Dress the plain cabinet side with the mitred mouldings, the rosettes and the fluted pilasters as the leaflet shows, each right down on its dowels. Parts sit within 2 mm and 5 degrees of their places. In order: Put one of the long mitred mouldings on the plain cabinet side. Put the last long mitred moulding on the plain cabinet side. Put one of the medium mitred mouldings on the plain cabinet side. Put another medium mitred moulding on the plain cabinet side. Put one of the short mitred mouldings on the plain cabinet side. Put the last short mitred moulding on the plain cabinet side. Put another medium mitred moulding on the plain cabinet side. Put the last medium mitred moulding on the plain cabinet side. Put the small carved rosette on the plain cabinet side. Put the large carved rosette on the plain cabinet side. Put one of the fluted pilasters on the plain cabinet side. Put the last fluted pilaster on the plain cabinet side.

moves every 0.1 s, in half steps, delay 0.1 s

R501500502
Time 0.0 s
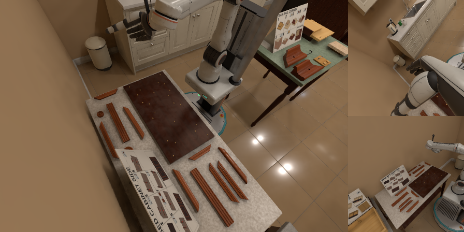C559 R446611424409542506526542587136t521485675i530648677m506649678r482650673l460647646e571578460

Ri499500500m500497500
R501498502i497500500m500473498r500485502l500497502
Ri494500500m501437479r501441491l502469509
Ri493500499m502423446r502416458l509424494
Rm503444439r503429424l510413455
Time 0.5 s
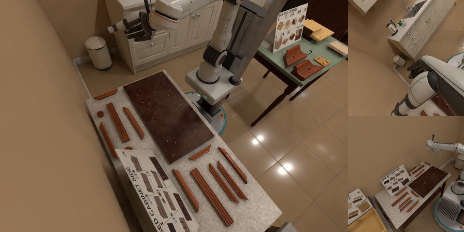C559 R446611424409542506526542587119t521485675i525648677m506601667r483609671l461627653e571578460

Rm502476456r501467433l506445432
Rm501495483r501494465l502484451
Rm500498491l501501481
Rm500500493r501500497l501500497
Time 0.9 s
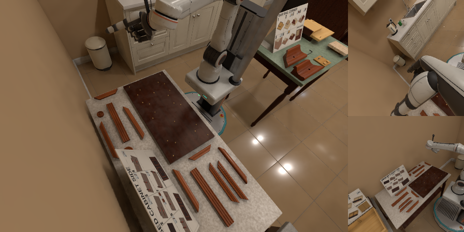C559 R446611424409542506526542587097t521484675i522643678m509562612r485557596l469554590e571578460

Rr501500498l501500497 B495501500
Rl501500497 B482502500
B468504500
Rl500501498 B461505500
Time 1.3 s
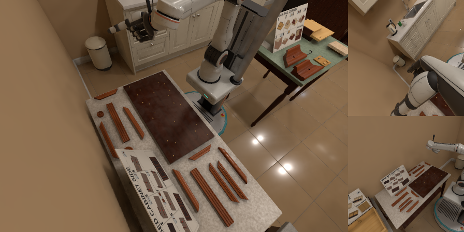C559 R449612427410542507526542587097t521484675i522643678m509562605r486557594l470554587e574578461

B466504500
B481502500
Rl500500499
hold
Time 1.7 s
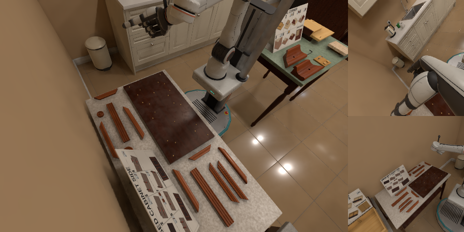C559 R461610434409542506525543587097t521484675i522643678m509562605r486557594l470555585e586578469

hold
hold
hold
hold
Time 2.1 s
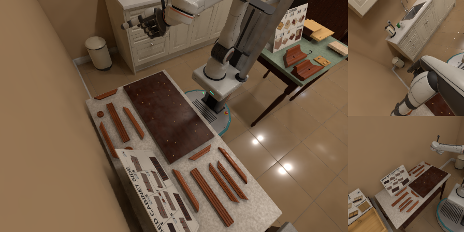C559 R459611433409542507526542587097t521484675i522643678m509562605r486557594l469555585e585578469

hold
R493500490502494495500t500504501i499498500
R486502478504486490500t500509501i499492500
R477502462507476486500t500514501i500491500
R471504447509466481500t500513501i500493499
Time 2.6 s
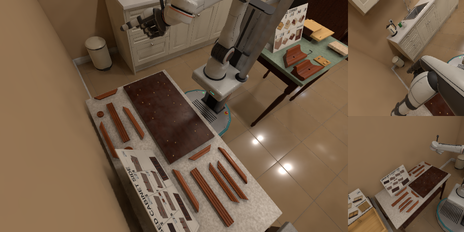C559 R458611431411545503523540589090t522489676i521638679m509562605r486557594l469555585e584578468

R467508432511454476500t500512500i500492499
R464512420515446474500t500512500i500490500
R466516415518442475500t500511500i500489500
R468520414520440476500t500511500i500489500
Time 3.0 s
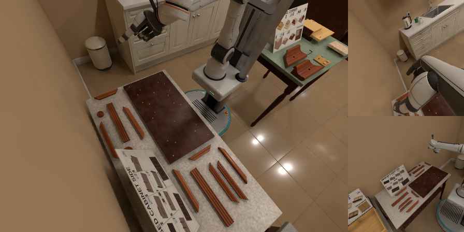C559 R452614415422561482500529596068t522505677i521626678m509562605r486557594l469555585e580578464

R474526418519438479500t500510500i500489498
R479534420520438481500t500509498i500489491
R483540425521438482500t500509494i501488483
R486546427522440484500t500509487i502489481
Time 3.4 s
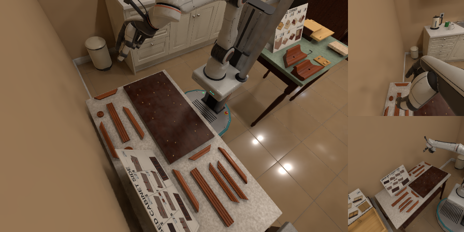C559 R447621395447577464462516591047t522518676i521611675m509562605r486557594l469555585e573580458

R491554432522440486500t501508484i502490488
R494562435521438487500t500503491i502490495
R498570440521438487500t501505490i501492499
R500574444521438489500t501509494
